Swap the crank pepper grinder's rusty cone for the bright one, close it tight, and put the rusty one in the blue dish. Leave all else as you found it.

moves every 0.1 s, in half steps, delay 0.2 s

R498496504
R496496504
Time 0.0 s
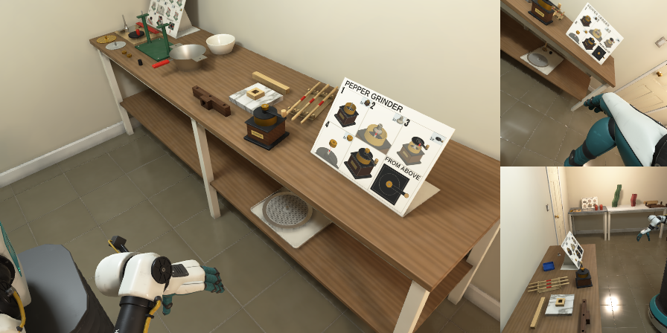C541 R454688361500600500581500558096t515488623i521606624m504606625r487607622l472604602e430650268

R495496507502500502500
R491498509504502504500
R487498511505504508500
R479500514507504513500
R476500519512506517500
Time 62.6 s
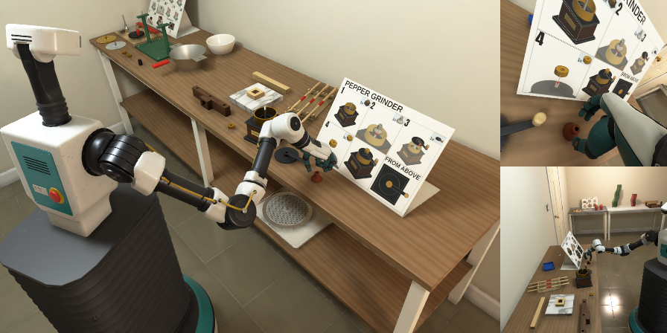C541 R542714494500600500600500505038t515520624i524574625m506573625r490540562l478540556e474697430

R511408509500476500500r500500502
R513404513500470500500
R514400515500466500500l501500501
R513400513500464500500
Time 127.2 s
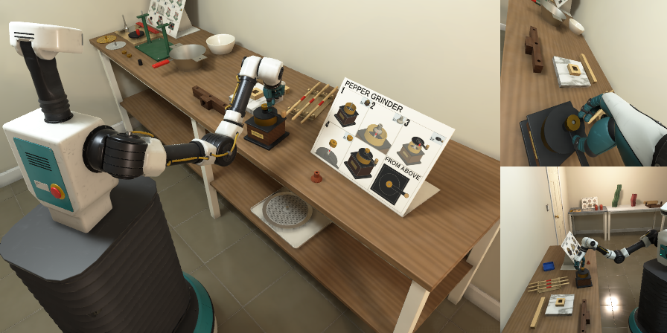C541 R504691562500600500509500600033t515522625i524571626m506571625r490540566l478539560e458683488

R472496465t505506499
R526498459t501502500
R562498474
R566498501m499496500
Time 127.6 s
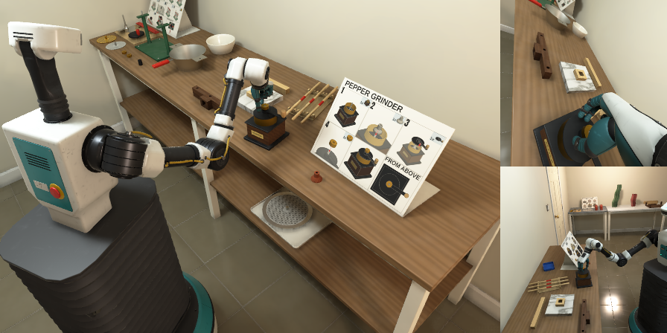C541 R494691560501600500509500600034t515522624i524571626m506571625r490540566l478539560e454690487

R543498526m499494499
R494496537m500498500
R449494533
R428496507m500501500
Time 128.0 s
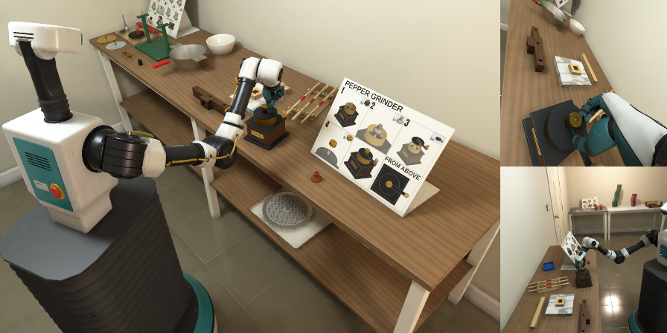C541 R504691559500600500509500600034t515523625i524573626m506572625r490540566l478539560e460684486

R434496483
R476496466t505506499
R526498459
R562498476
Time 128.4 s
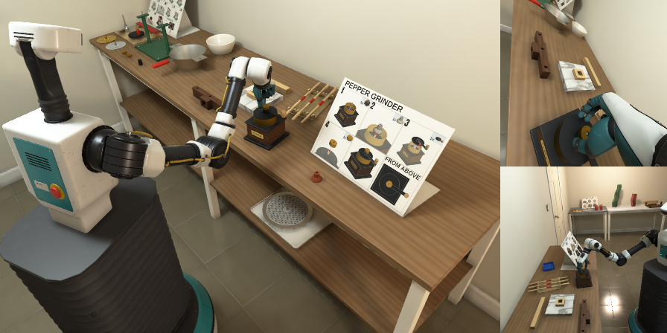C541 R495691561500600500509500600035t514521625i524571626m506571625r490540566l478539560e453689488

R568498501t500499500m500496499
R539496524m500494499
R496496539m500498500
R449496531
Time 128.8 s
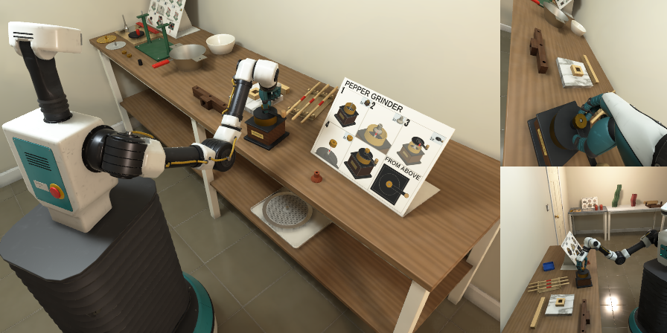C541 R503691558500600500509500600035t516523624i525574626m506573625r490540566l478539560e459686484

R429494509
R438496482t504503500m500501500
R472496465t504506500
R526498461
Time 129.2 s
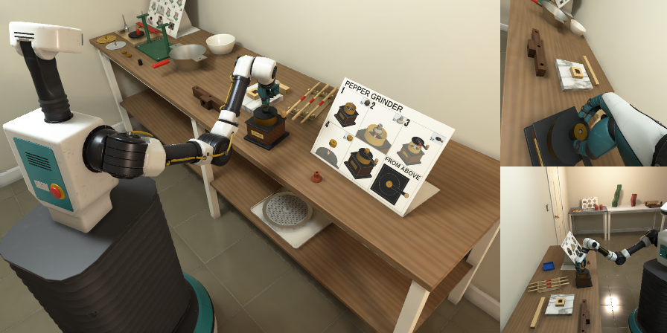C541 R498691563500600500509500600038t512517624i524571626m506571625r490540566l478539560e455686489

R562498474t500501500
R566498501
R545498524m499494499
R494496537m500498500
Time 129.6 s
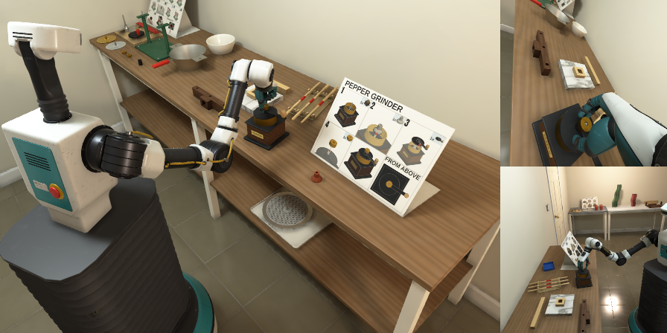C541 R499691557500600500509500600036t515523624i525573626m507576626r490540566l478539560e458688484

R449494533
R429496509m500501500
R436496486
R482498482t505506500
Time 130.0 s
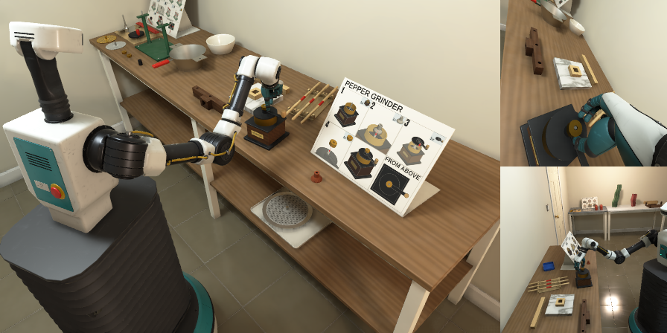C541 R502691563500600500510500600036t511520624i524571626m506571625r490540566l478539560e457684488

R531496485t501502500
R537496492
R516496496
hold
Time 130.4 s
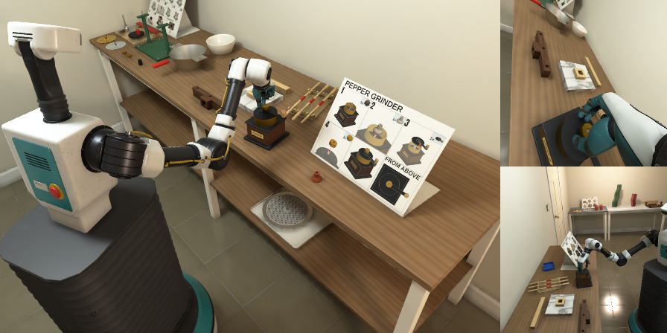C541 R497691560500600500509500600033t515523624i524571626m506572625r490540566l478539560e455688487

hold
R496496498
hold
hold
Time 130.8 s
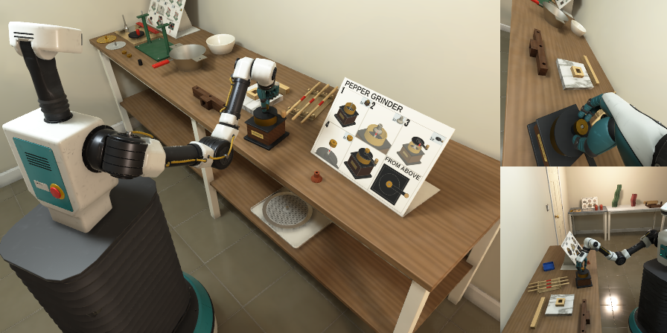C541 R500691560500600500509500600033t515523624i524571626m506572625r490540566l478539560e457687486

R500498498
hold
R498498498
hold
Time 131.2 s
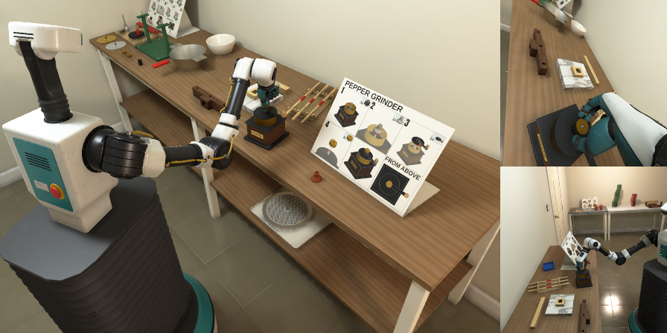C541 R500691560500600500509500600033t515523624i524571626m506572625r490540566l478539560e457687486

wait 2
R498496498500498500500t500499500i500501500
R498496498500496500500
R498496498500492500500
R498496500500484500500
R498496500500458500500
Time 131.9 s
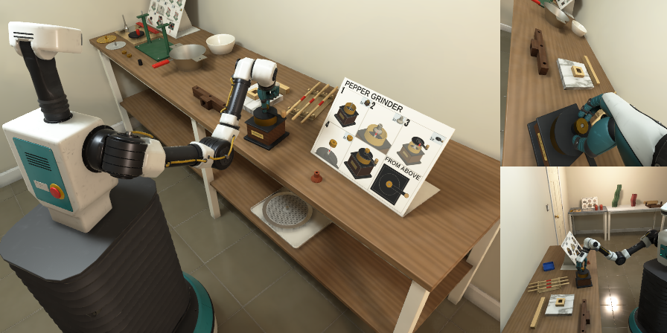C541 R500692560500600500508500600034t515522624i524571626m506572625r490540566l478539560e457687486

R498496498500432500500
R498496496500418500500
R498494498502416500500
R496494498502430500500
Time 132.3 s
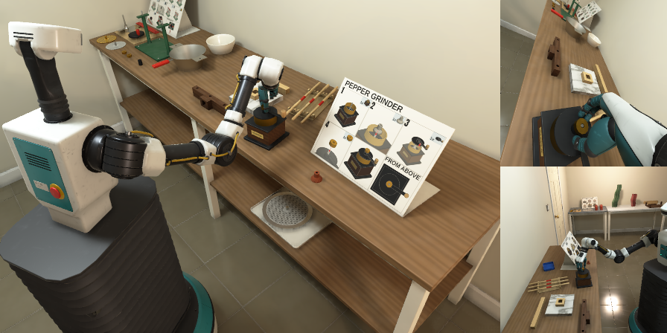C541 R500692560500600499481501598034t515522624i524572626m506572625r490540566l478539560e461682486

R496494500500444500500
R496496500500454500500
R498494498500462500500
R496496496500478498500
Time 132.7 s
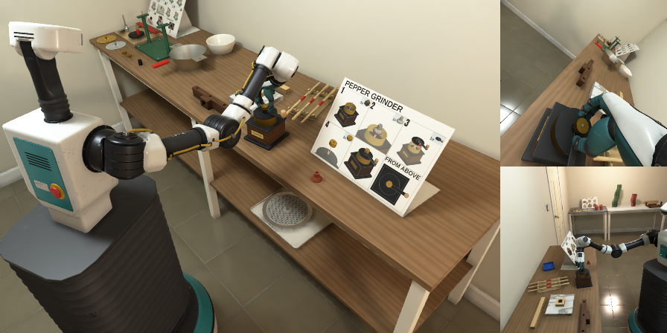C541 R500692560500600500439500579034t515522624i524572626m506572625r490540566l478539560e464667491

R496496496
hold
hold
hold
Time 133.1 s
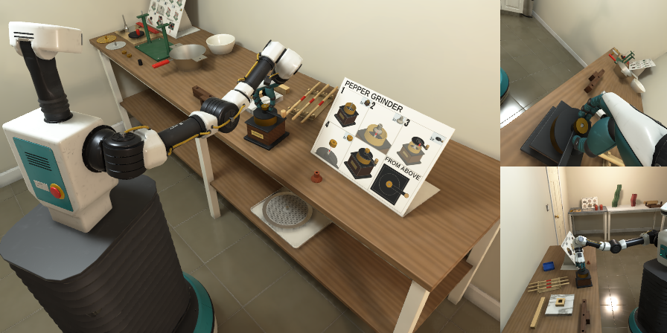C541 R500692560500600500423501563034t515522624i524572626m506572625r490540566l478539560e464657495

hold
R494496497
R492494497
hold
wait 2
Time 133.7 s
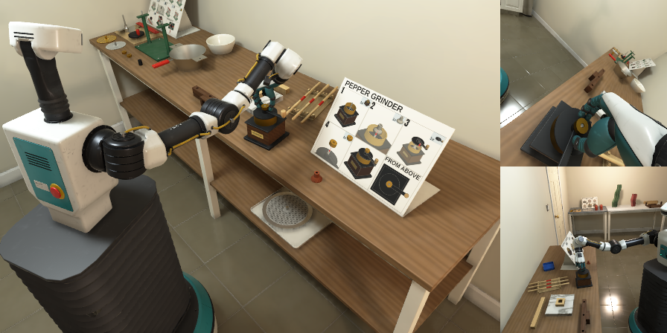C541 R500692560501600500423501564034t515522624i524572626m506572625r490540566l478539560e464658495

Rt500505500i500494500m500495500
hold
R496496496502502500500t500505500i500494500m500495500
Rt500504500i500494500m500495500
R496496496500502500500t500499500i500494500m500495500
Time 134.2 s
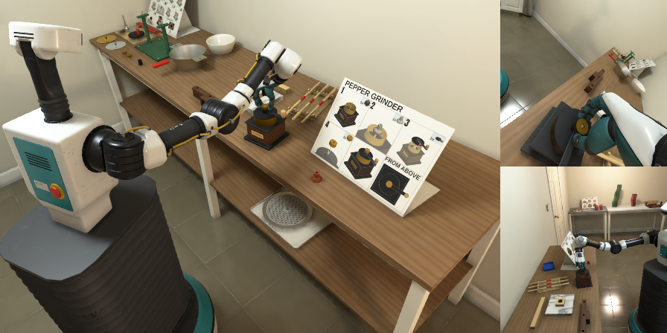C541 R500691560500600500423501564026t515526624i524567626m506567625r490540566l478539560e464658495

Rt500504499i499497499m500498499
R498498496500508500500t501512497i498495498m500495498r500500498l501501498
R498498496500516500500t502519494i498493497m500493496r500500497
R498496496500534500500t502519494i499491497m500492496r500500497l501500497
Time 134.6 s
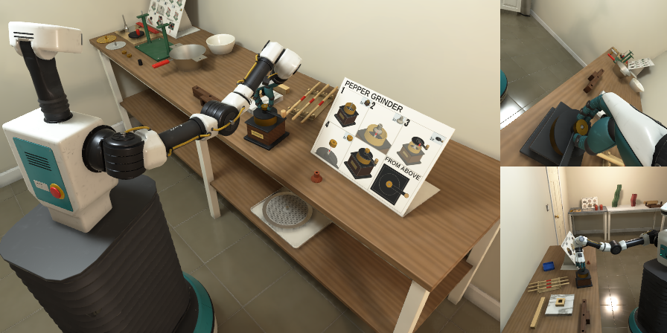C541 R500691560500600500424500565023t515526625i524564626m506565626r490540566l478539560e464659494

R498496498500550500500r500500497l501500498
R496496498500560500500t502517495m500491497r500500497l500500498
R496496498500570500500r500500497l500500498
R496496498500588500500r500500497l500500498
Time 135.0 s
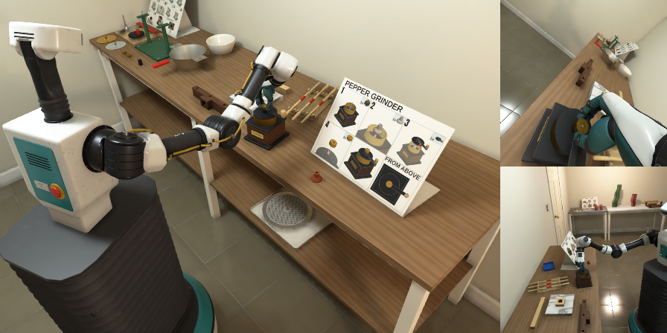C541 R500691560500600500444500583021t515529624i525564626m506566625r490540562l479539556e464670490

R496496498500606500500
R496496498500614500500r500501497l500501498
R496496498500616500500
R498496498498614500500
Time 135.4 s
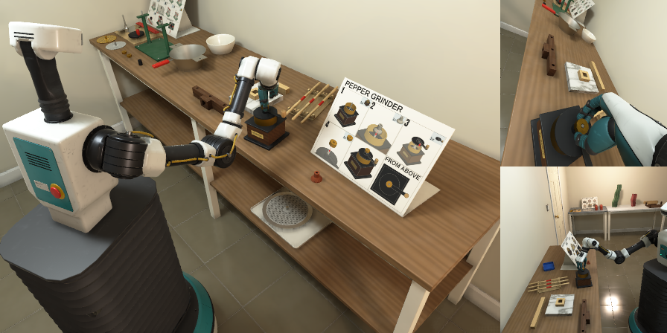C541 R500691560500600500506500600021t514529624i525564625m506566625r490540559l479540554e459685486

R498496498498614500500t504516495m499490496r500501499l500501498
R498496498498616498500
R498496498498608498500
R498496498498592498500i497490497m500492497r499502499
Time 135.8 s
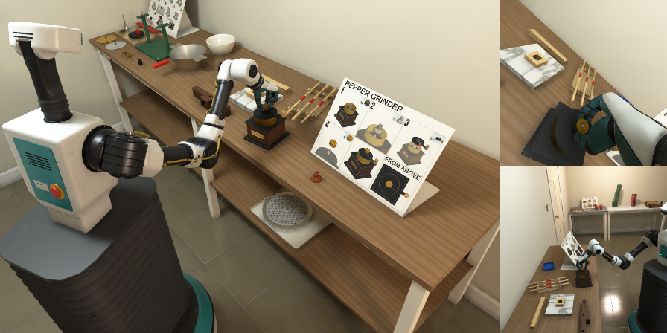C541 R500692560499600501577500564020t514529624i525564625m506565625r490541557l478541551e445691492

R498496496498578498500t507516496
R496496500498572500500
R496496500498560500500t510516496m500494498
R496494500498534500500
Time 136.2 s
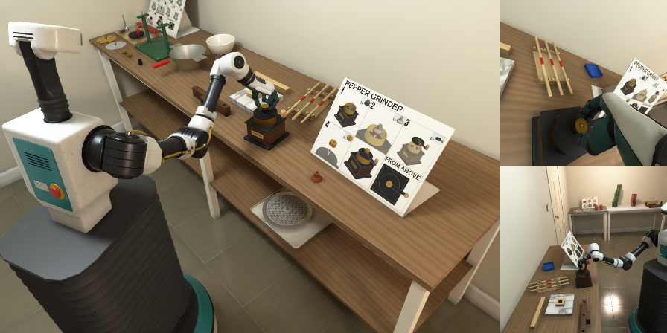C541 R500692559500600500600500507019t510529623i525564626m506563624r490543556l478541551e437685500

Rt514517495i497489496
R496496500500502500500
hold
Rt515517495i497488496
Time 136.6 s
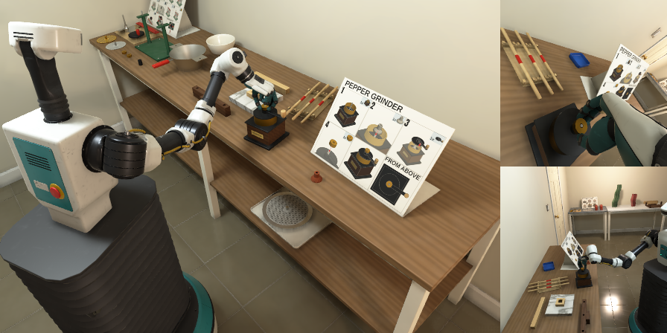C541 R500692559500600499599500486018t509530623i525564625m506562624r490543556l478541551e436680503

R496496502500512500500t516518495i497487496
R496496502500526500500
R498496502500534500500
R498496502500536500500
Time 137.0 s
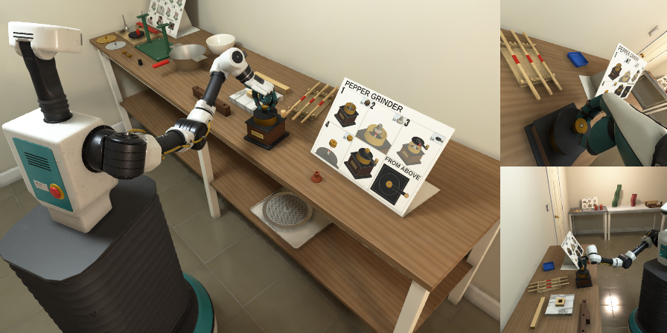C541 R500692559500600500599500483018t509530623i525565625m506562624r490543556l478541551e436679503

R498494500500528500500
hold
R498496502t517518494i496486495
hold
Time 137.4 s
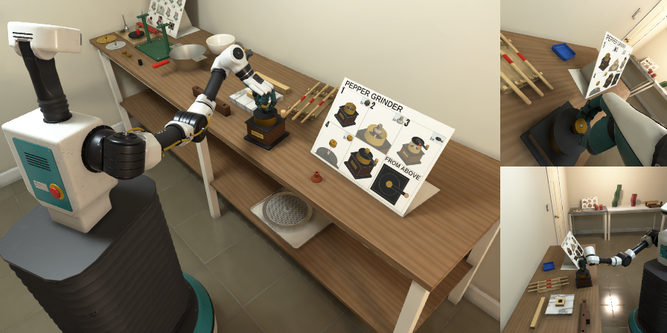C541 R500692559500600499593499462018t509530623i525565625m506562624r490543556l478541551e437673506

hold
R499494506502500502500t510511498i499491498m500499500
Rt502502500i500499500m500499500
R499492506t500498500i500502500m500502500
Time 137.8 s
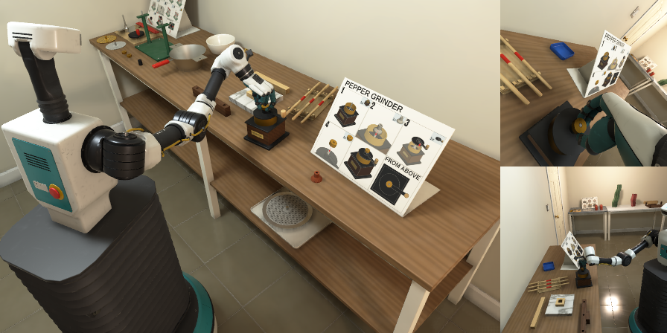C541 R499692559500600499592499460017t510530623i523565625m506560623r490543556l478541551e437673506

R498490504t501496500i500504500m500504500
R498478502t503492500i500507500m500509500r500499501l500499501
R498466500t505492500i500507499m500510500r500499502
R498456498t504495501i500504500m501510501r500498506l500499504
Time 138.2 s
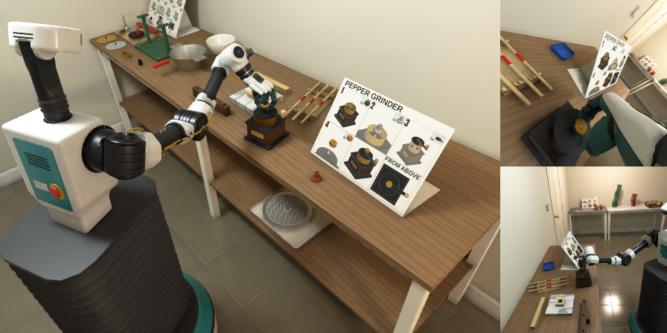C541 R500691560500600500592500460025t509526624i524568626m506564624r490543556l478541551e437672506

R499456492t503499501i500501500m501504501r500499504
R511458473500496498500r500499507l501499506
R527464449500494496500t501501500
R541480426499492492500t501500500m500499500r500499503l501499504
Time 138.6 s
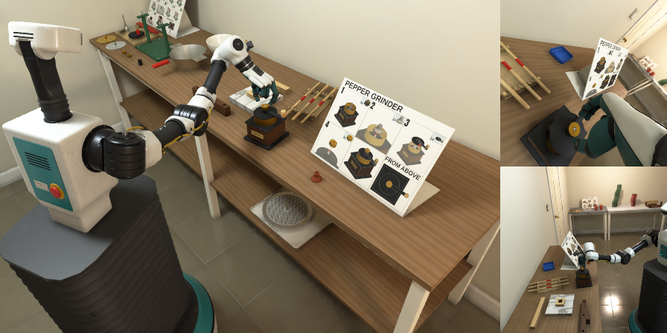C541 R500683559500600500592500461038t514520625i524574625m506574625r490541561l478540555e438668507

R551490410499490490500r500500501
R554496402499488490500r500500501
R555496404499488490500
R553496404499488490500
